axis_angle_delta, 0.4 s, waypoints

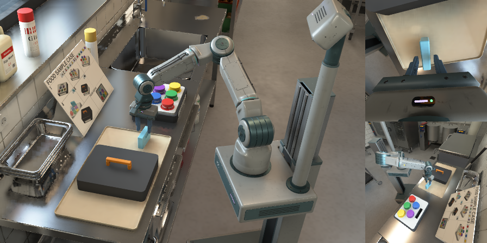R 448 -278 81, 0 0 -100, 86 -50 0, 39. Base. Camera 653 1225 1217, -20 -79 -58, -98 21 4

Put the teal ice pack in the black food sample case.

position: 0.0 0.0 -2.1
base: 0.0 0.0 0.0
